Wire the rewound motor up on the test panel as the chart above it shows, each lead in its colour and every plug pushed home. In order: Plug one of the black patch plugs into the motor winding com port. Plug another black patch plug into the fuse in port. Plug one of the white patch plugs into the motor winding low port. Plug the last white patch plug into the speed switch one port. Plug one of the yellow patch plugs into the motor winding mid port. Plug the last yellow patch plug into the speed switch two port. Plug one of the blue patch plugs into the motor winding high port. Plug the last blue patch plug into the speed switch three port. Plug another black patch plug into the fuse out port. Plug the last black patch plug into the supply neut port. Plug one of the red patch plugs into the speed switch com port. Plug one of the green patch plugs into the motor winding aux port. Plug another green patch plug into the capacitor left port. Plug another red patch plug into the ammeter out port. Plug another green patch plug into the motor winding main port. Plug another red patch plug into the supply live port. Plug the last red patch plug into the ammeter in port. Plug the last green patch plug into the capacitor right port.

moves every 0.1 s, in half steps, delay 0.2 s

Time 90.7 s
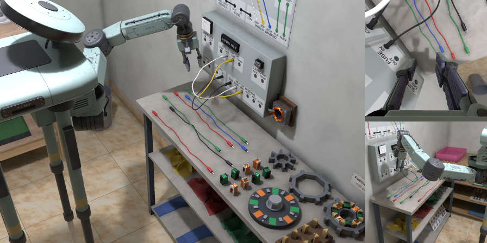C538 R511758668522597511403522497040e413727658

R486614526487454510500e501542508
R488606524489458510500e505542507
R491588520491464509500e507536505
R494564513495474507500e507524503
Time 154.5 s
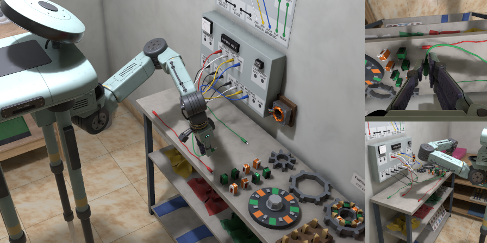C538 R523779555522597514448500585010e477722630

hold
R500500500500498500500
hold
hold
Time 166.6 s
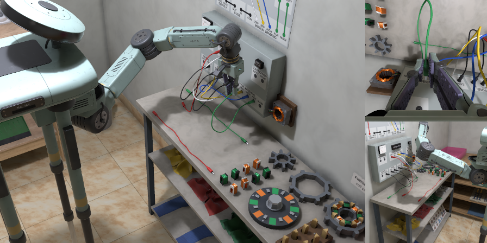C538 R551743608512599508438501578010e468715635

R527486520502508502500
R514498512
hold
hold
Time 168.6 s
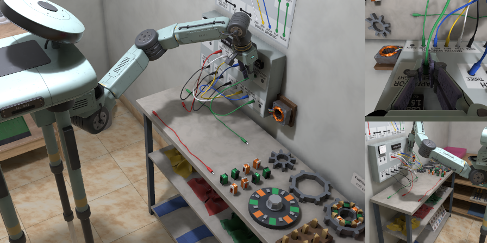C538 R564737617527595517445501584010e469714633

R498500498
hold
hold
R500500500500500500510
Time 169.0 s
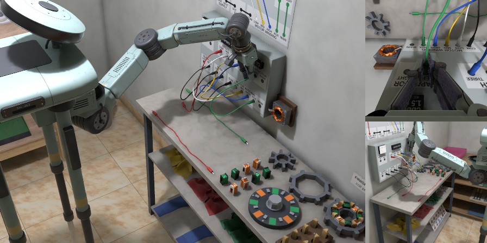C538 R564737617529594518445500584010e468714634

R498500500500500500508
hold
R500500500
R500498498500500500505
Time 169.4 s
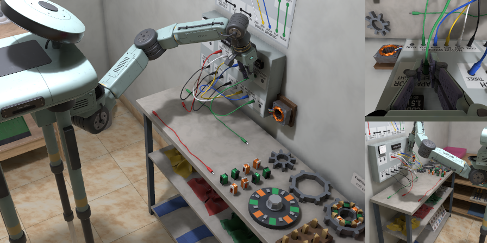C538 R564737617529594518445500584018e467714634

R495484497
R485470496498498500500
R460458504497492496500
R431458515495486495507e442478529
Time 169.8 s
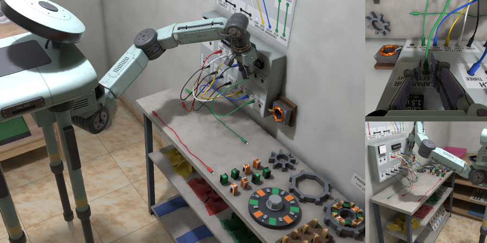C538 R564737617529594518445500584023e467714634

R404460533493478491500e410482548
R386468546491472491500e394492557
R380482559488468490500e384506561
R383496567487468492500e383518555
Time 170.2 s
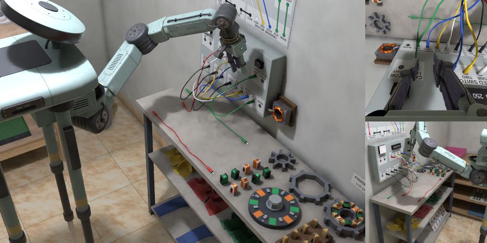C538 R552728620531593518438505578031e457710639

R386510574485468494500e382530549
R387516580483468495500e385540542
R391524582483468495500e388546534
R394532583483468497500e389548526
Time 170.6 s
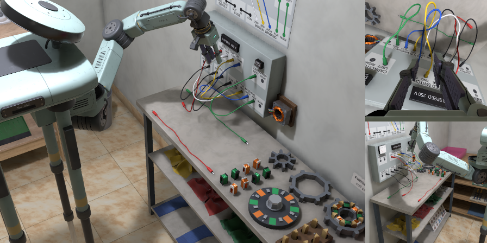C538 R527726633534593517423516562031e433713651

R402542582481468497500e389542513
R408554585482468499500e385532502
R422570585482468501500e405536499
R434584585482466503500e427550501
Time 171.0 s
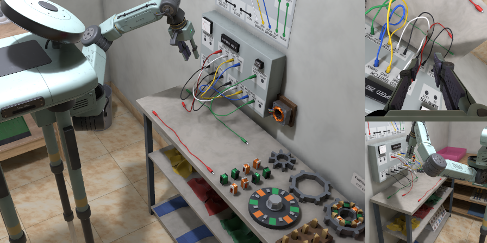C538 R504734651534593513411527538031e403724656

R448598583482466503500e444562503
R459602577484468502500e460560502
R467610572485468504500e470560503
R475616561485468504500e480560503
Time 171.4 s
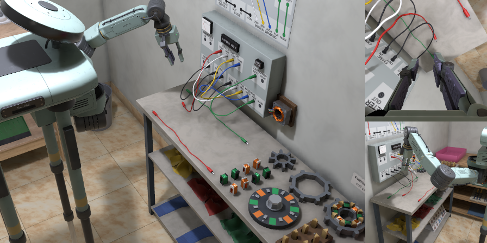C538 R492749666531595509406529516031e393732656

R493622531487468506500e490556504
R510624498489468508500e505548505
R530614461493474509500e517536507
R543596439497478507500
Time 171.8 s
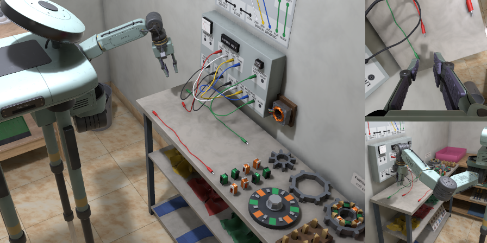C538 R487773678527596505404527491031e388745657

R546564432499486504500
R543540439499492504500
R533518452500496502500
R521508468
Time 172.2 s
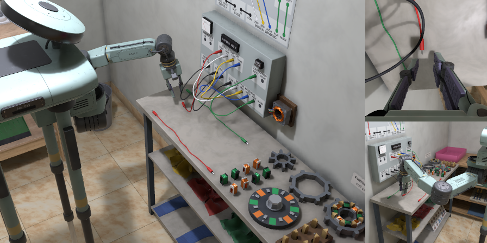C538 R495793668521598505406522475031e393752658

R510502484
R503500495
hold
hold
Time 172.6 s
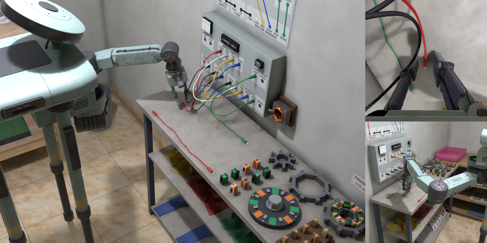C538 R500795661520598506406521473031e398752659

R504514499498500500489
R508528501498498500500e506508501
R510534500
R506530501
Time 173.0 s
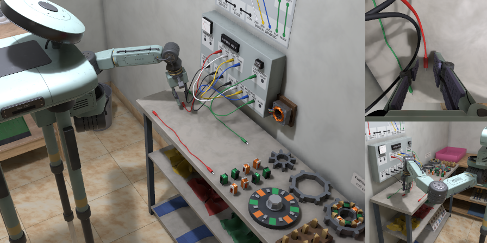C538 R500797661520598505406521473029e399753660

R504524501
R504520501
hold
R502504500
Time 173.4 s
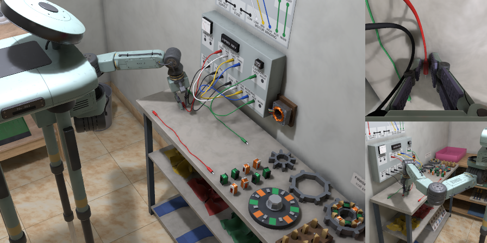C538 R502803661520598505406520472020e400755660

R502504500500500500481
hold
hold
R500502500
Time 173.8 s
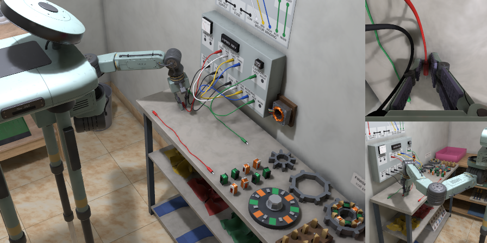C538 R502804661519598505406520472017e400756660

hold
hold
hold
hold
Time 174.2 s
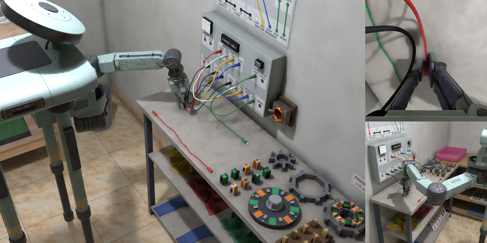C538 R502804661520598505406520472011e400756660

R490492502500502498500
R478482503497504494500
R461474510494510487500
R448472514488518478500
R428464521487528472500e391540460
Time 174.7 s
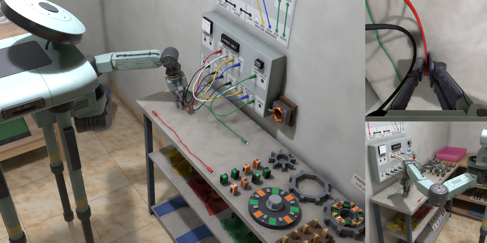C538 R499801661523597504406523474010e397756659

R417450523491534471500
R415428523501538480500
R426412520509538493500
R454394517519540503500e490440502
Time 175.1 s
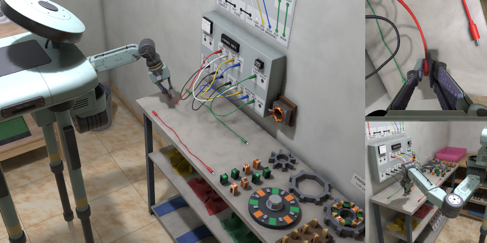C538 R484793666540591492409540490010e377763652

R487388510523542506500e521418519
R521390507526544510500e551412528
R545398505526546510500e574412531
R568408506526546512500
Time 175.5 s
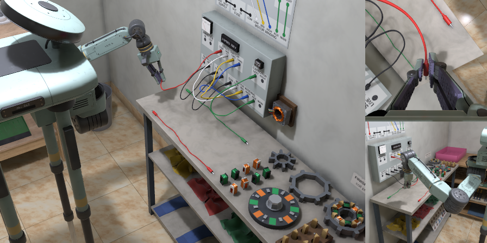C538 R476772669537592492410538522011e373755650

R580420508526544512500
R589430514525544514500e612420515
R592438520523544515500e609404499
R593442522521542517500e618408490
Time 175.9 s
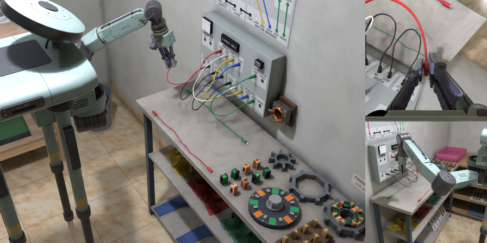C538 R490753670528596499420524555011e391738657

R591444524519540517500e627428484
R581454524513534516500e618452479
R566466522508526515500
R545480517505514509500
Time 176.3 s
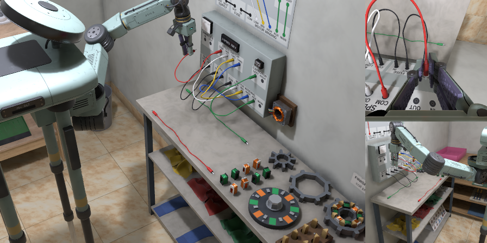C538 R510740675514599504441505580010e422718654

R530492513505506503500
R516498512
R505500505
hold
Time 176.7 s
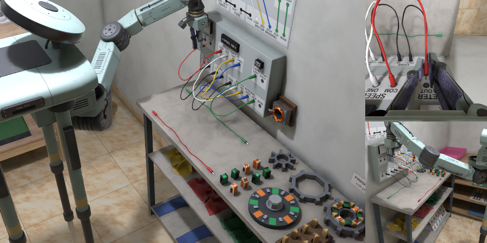C538 R517737678510599506447501585010e432716652

hold
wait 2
R509502505
R516502510500498500500
R520502511
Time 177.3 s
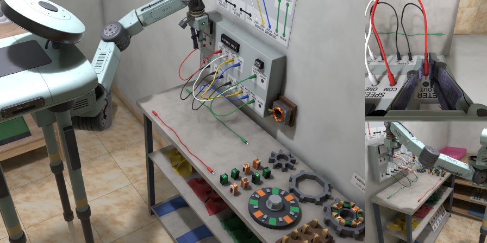C538 R518737678510599506446500584010e433716652

R518500511
R513496508507500491500
R509494507511500482500
R509494507516500475500e444504515
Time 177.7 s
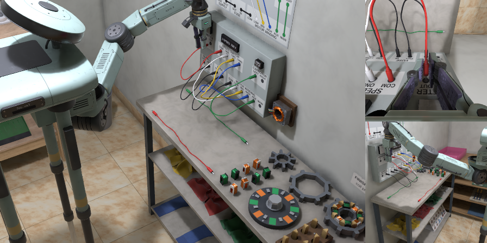C538 R521738680510599506446501584010e437716651

R513496508516500473500e446506515
R516500510513500480500e463508510
R518500511508500487500e489508506
R520502511e502504502
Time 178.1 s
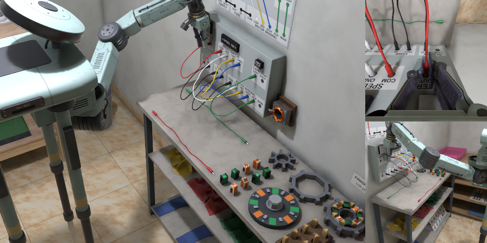C538 R522737681523596515446500584011e429717653

R513502508e498502500
R505500503
R498500498
hold
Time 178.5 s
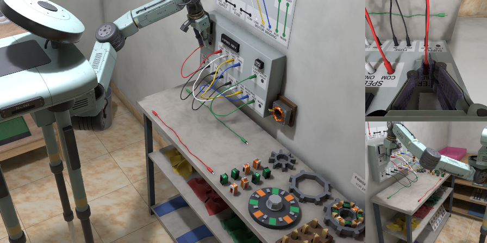C538 R523737682527595517446500584011e427717654

R498500498
R498500498
hold
R498500498500500500510
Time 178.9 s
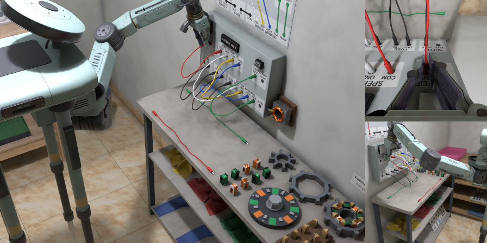C538 R523737682528594518446500584011e426718654

R498500498500500500507
hold
hold
R500498500500500500505
R495486497
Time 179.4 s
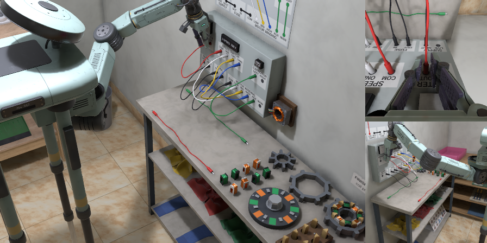C538 R523737682529594519446500584018e425718654

R490470487500502500500
R486458464504508501500
R486456435509516503511
R491458406513526504500e484466486
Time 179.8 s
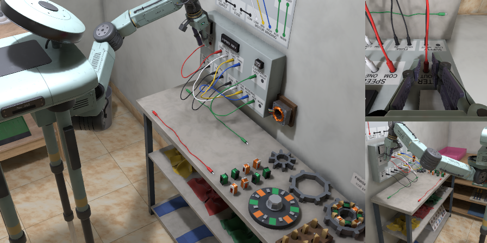C538 R522734681529594518446500584023e425717654

R498464385517532507500e491464483
R508476371518536509500e509466482
R520490367518538509500e525474482
R529502374516536510500e542478481
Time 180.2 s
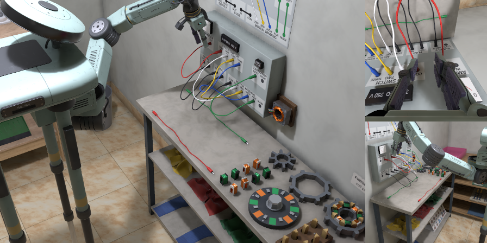C538 R520726664529593522460491591034e422710651

R534508369514536512500e567498488
R533510373514534512500e577502486
R532514369514536512500e575494476
R531516374514536512500e570482467
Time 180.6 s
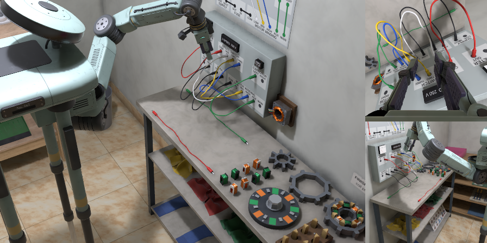C538 R525725637529592526485477596034e430707648

R533520373512536512500e575480460
R537530377512538514500e580486455
R541542386510538515500e584502456
R545558398509540517500e599534462
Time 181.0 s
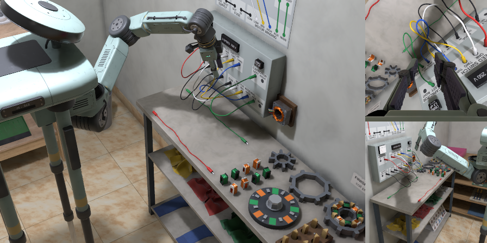C538 R532728610528592529513467594034e446704641

R551574413509540517500e596548467
R555594439508538515500e577552474
R555608463506536513500e558554485
R551618490502534514500e541562502
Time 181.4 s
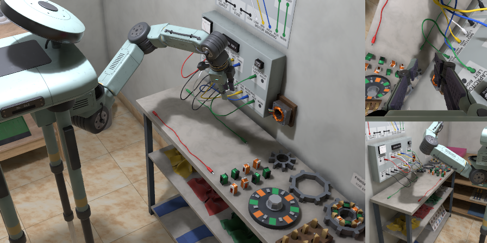C538 R541740589525593528542463583034e465708633

R550624510500534512500e528568512
R547624527497532509500e514572522
R544624538495532507500e504574528
R536616549493530505500e493572533
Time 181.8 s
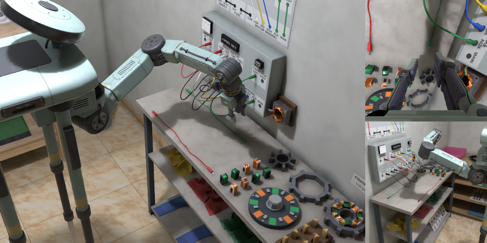C538 R552763585522594526564466569034e475720631

R529608556492528503500e484570537
R514584563492522501500e472554539
R502560564494516501500e465540538
R494528554
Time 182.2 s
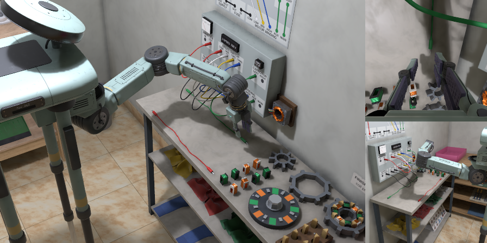C538 R560789595521596516581473553034e473737639

R492512538
R493504519500502500500
hold
R498500500500500500500
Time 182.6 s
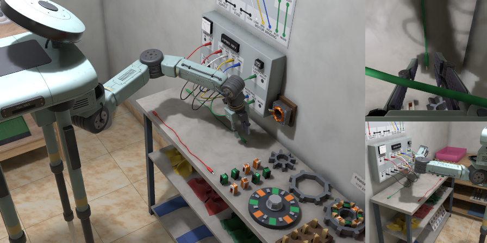C538 R559795604522597513583474549034e469740643

R500500500
hold
hold
hold
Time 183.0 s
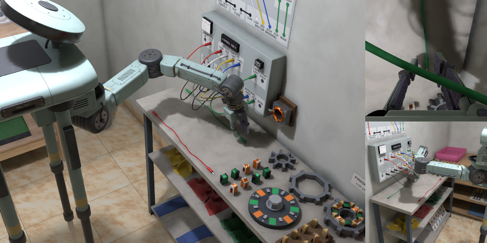C538 R559795604522597513584474549034e468741643

hold
hold
R506514501497496505485
R512528500493492509500
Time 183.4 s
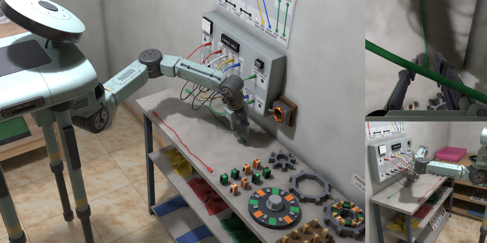C538 R559795605522597513583474549034e468741643

R512536502
R509532503
R505524503
R504518501
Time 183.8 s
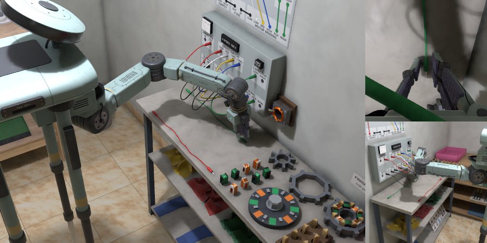C538 R561801605517598511583479552019e471743642

hold
hold
R500504502500500500481
hold
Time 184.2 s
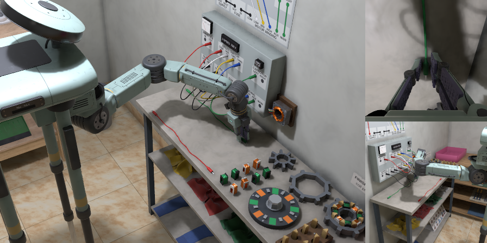C538 R562803605518598511583479552019e471746642

hold
hold
hold
hold
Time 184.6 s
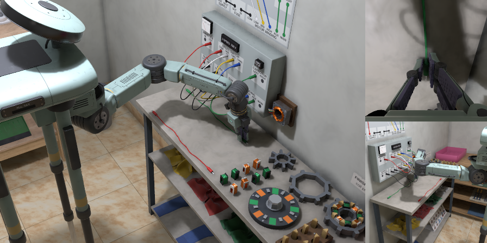C538 R562804605518598511583479552011e471746642

hold
hold
R498486498
R495468493e500478498
R499448478e507468491
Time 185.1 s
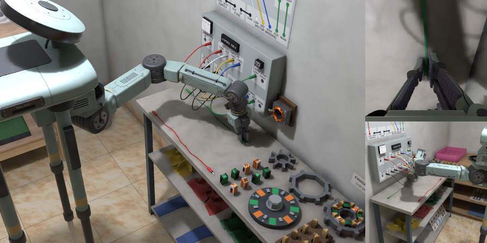C538 R561803605518598511583479552011e471746642

R504438459500498498500e517466481
R515448425499490496500e537472464
R516464398497482494500e549480452
R493472390495470493500e535478462
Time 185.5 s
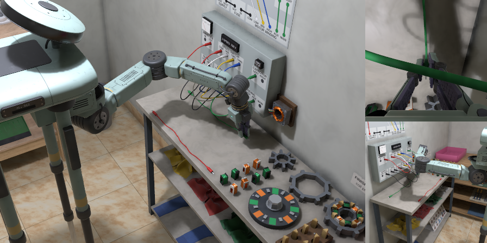C538 R562793600518598512582478553011e473741640

R459472407493460491500
R431472424488452490500
R419474438487450492500
R415476447485450494500e482482513
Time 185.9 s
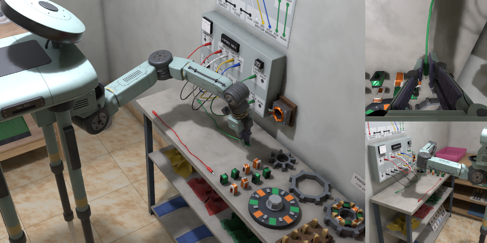C538 R558787579522597512566476571011e479736633

R411474449485450494500
R411476451485450496500
R411478451484450499500e490484504
R413478447484448499500e496482499
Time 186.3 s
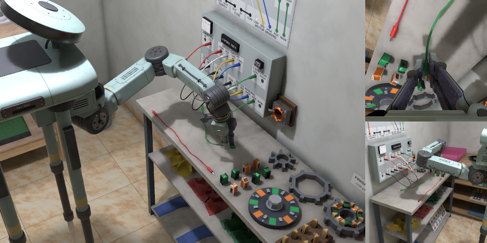C538 R538781566523597510531482593011e476732635

R413476447484448499500e497476494
R412476445484450500500e501476492
R414474445482450503500e502472488
R419468446482448503500
